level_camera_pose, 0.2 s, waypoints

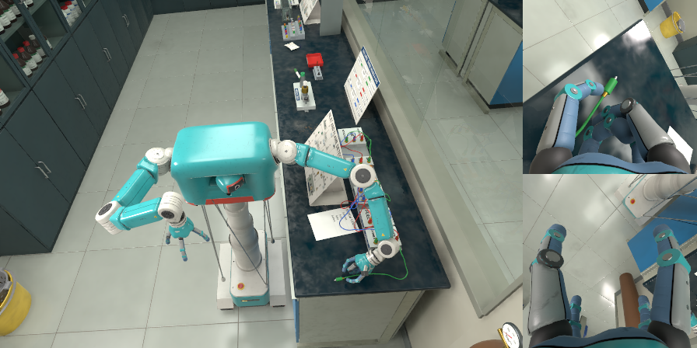R -360 1050 640, 0 100 0, 100 0 3, 126, tips 0 -73 123, 72 0 123, 0 72 123, -72 0 123. L 240 1336 618, -69 70 -15, -69 -71 -16, 0, tips 0 -18 96, 20 0 123, 0 17 67, -20 0 123. Base. Camera 2226, -6 74 67, 100 8 0
R410763410500600500600500503126t500500500i500500500m500500500r500500500 L560834404431570485431429484000t500500500i500500500m500500500r500500500 B500500500

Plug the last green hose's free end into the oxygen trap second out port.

L559835404t500495489m500501510
